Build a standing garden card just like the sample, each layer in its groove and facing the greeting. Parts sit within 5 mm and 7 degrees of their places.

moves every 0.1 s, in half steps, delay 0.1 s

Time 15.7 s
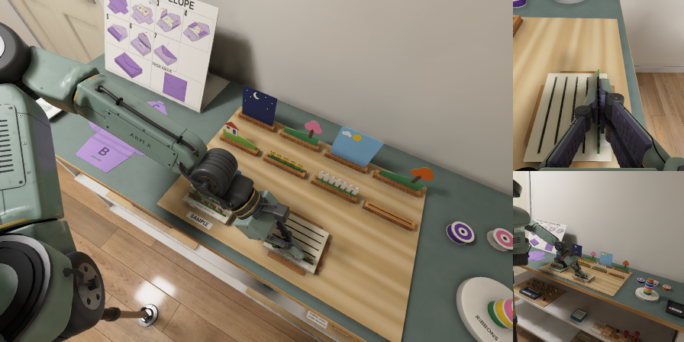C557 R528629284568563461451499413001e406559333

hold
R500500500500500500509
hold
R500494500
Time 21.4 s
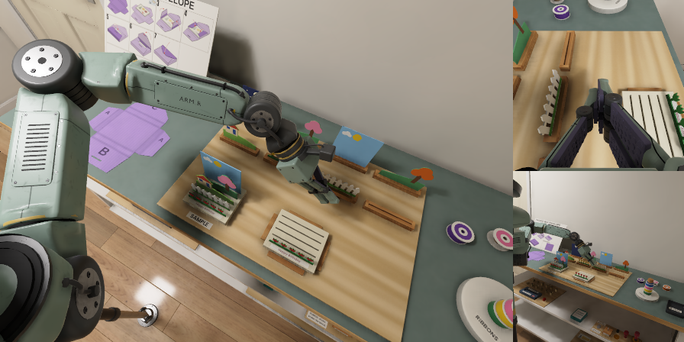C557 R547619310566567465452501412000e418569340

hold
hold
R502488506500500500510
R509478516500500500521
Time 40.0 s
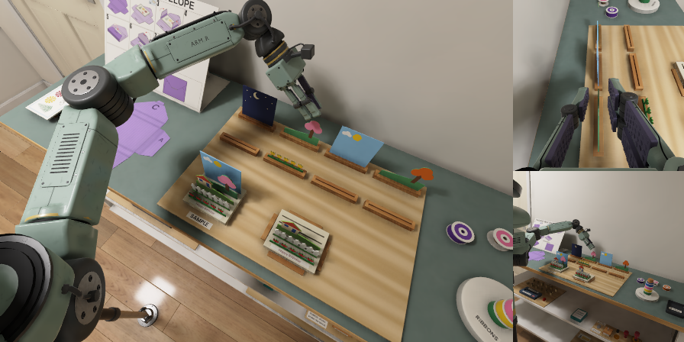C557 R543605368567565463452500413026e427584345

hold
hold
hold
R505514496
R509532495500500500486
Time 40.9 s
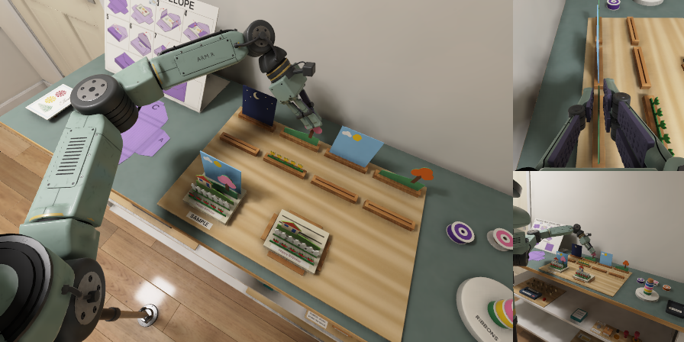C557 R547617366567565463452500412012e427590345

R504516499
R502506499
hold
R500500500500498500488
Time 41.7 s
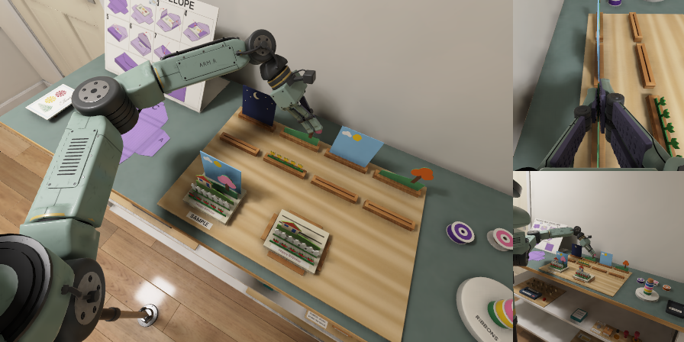C557 R547619366567565464453500412002e427590345

hold
R500492500
R500484500
R500474500
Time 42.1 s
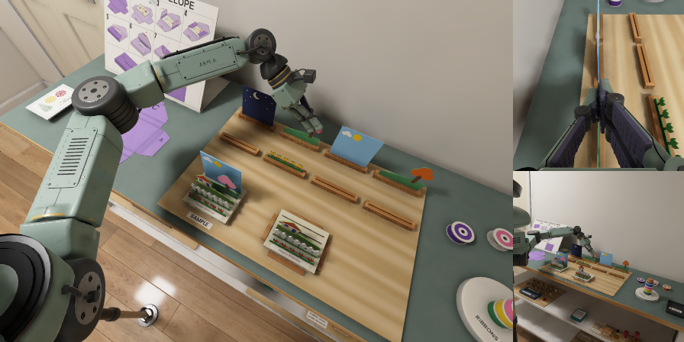C557 R547617366567565464452500412002e427590345

R500468497
R497462481
R496460459
R493468430
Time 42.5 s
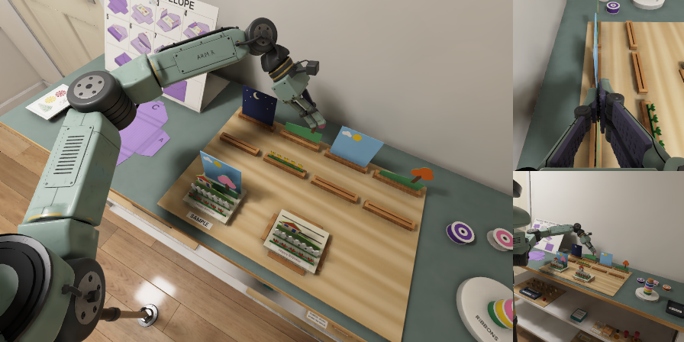C557 R547611363567565464453501412002e427587345

R490480406501502502500e462470493
R488492391500502503500e460466490
R487498390500500503500
R488502391500500503500
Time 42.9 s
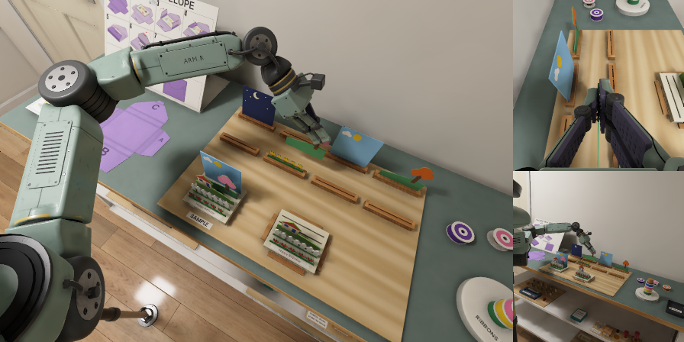C557 R545607340566566465453501412002e417580343

R488500391501502504500
R489500389e484460487
R489500389501500502500
R488502391501500502500
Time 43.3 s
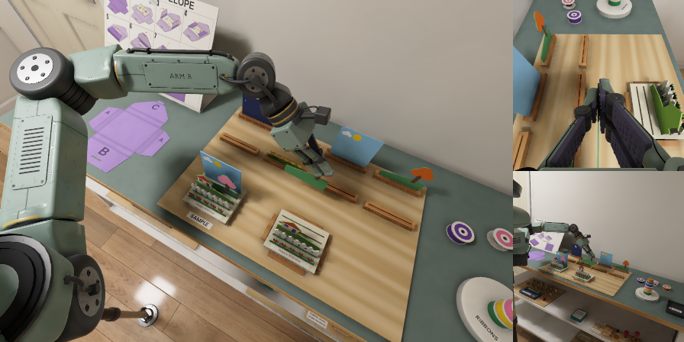C557 R543607317565568466453501412002e413571340

R490502393500500503500
R490508406500502503500
R492516420e510456484
R494524444e508468488
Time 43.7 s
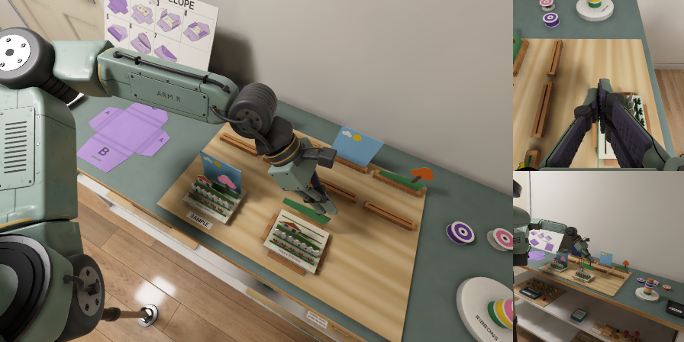C557 R541609298563569466452500412002e414564337

R495528467500500500500e509486495
R498526486
R500518497
hold
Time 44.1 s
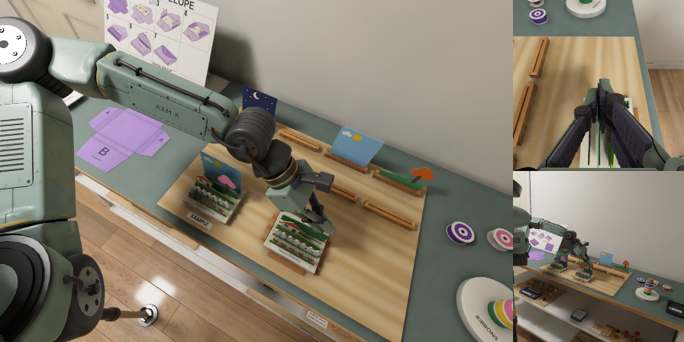C557 R541614292563569466452501412002e415559336

R500502500
hold
hold
R499506498
R499510498
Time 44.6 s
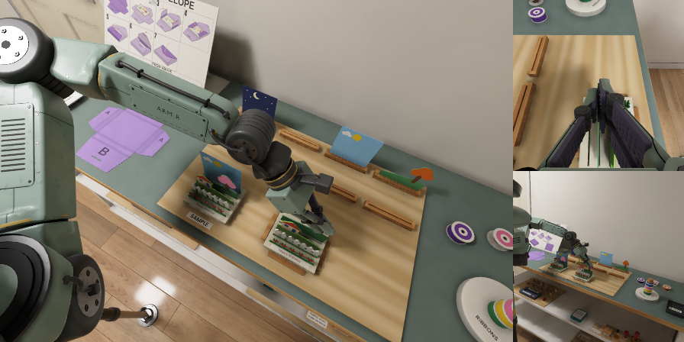C557 R541615292563569466452500412002e415560336

R499512498
R502510499
R502508499
R500508500499500498500
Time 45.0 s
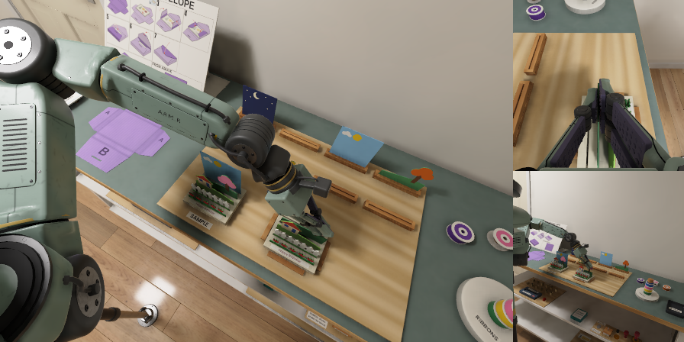C557 R541617292563569466452500412002e416560336

R495508504496500495500
R492508507495500491500
R494506502496500493500
R497502500
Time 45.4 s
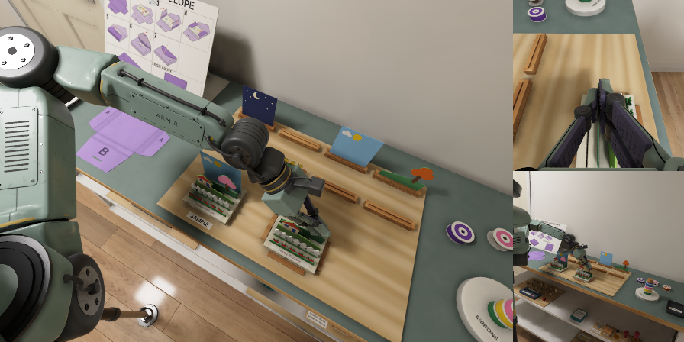C557 R540619292567565464452500412002e413564337

hold
hold
R500500500500500500509
hold
R500492500
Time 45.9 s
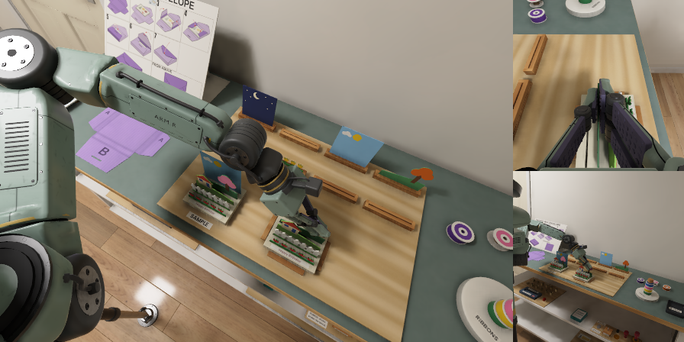C557 R540619292567565464452500412002e413564337

R500478500
R501458502
R500438500
R504430507
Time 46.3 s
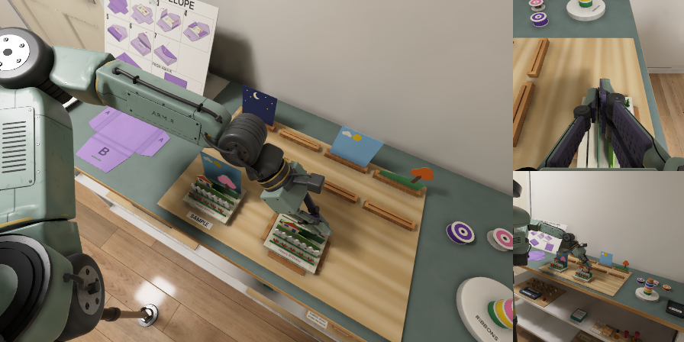C557 R540613292567565464452501412005e412563337

R511436522499500498500
R525454544497500497521e511512506
R539470567
R546482582499500498500
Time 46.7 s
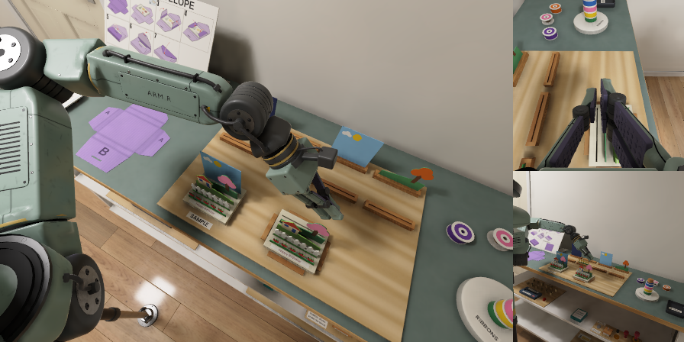C557 R543601299567564464452500412007e414565338

R548490590499500498500
R550496592499500498500
R548500590500500497500e544532515
R548502590500498497500e546526511
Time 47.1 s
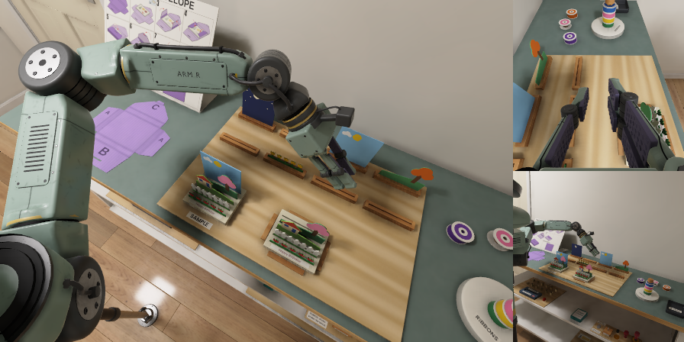C557 R552598316568563462452500412026e421572341

R550500592500498497500e550528509
R550500589500500497500e555522506
R549500587500500497500
R542500580500498497500
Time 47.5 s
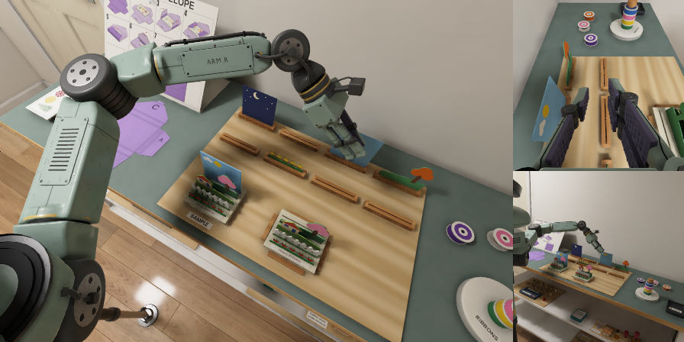C557 R562599335569562462451500413026e432578344

R536502569
R529504552
R521506537
R512510524499498498500
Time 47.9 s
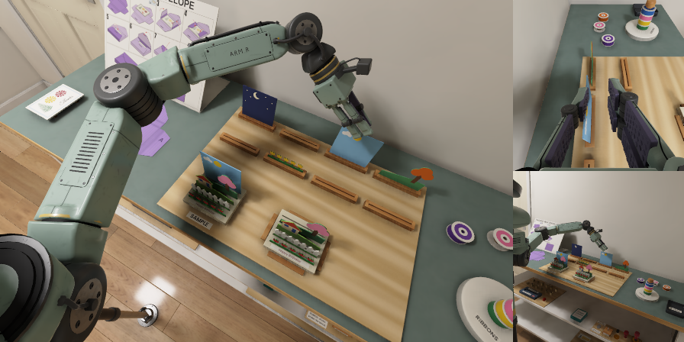C557 R570599351569561462452500412026e445582344

R506512510
R501508502
hold
hold
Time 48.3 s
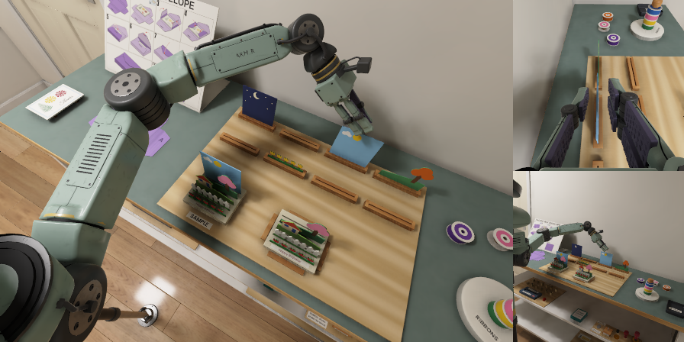C557 R571601353570560462452500412026e446584344

hold
R504512499
R507524496500500500486e500506500
R512538492
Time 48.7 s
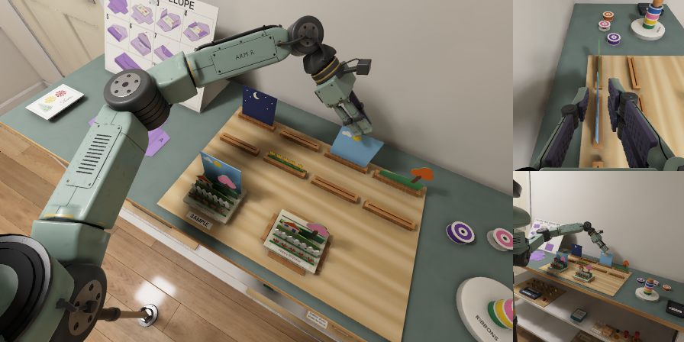C557 R572604352570560462452500412026e446584344

R512542492
R510538494
R507526496
hold
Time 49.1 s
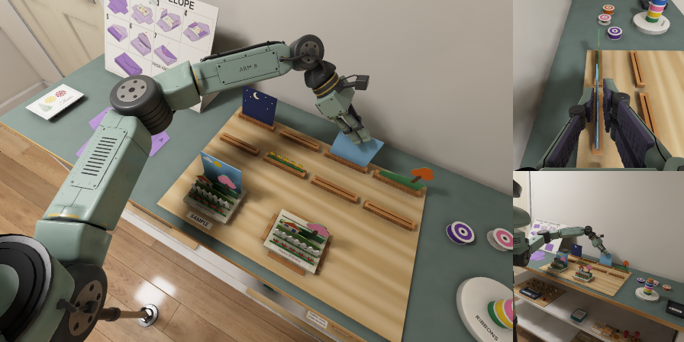C557 R574611351570560462452500412012e447588344

R502502499
hold
R500500500500500500488
hold
hold
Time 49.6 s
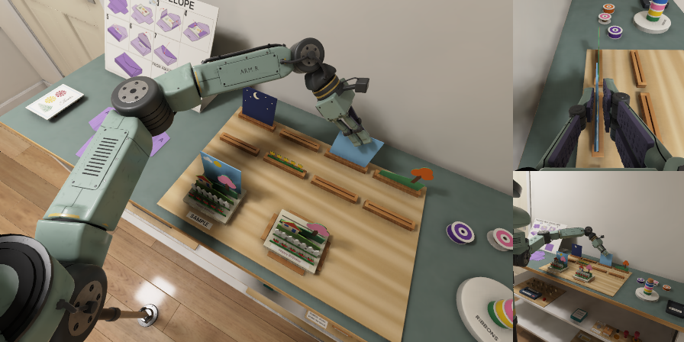C557 R574611351570560462452500412007e447588344

hold
hold
hold
hold
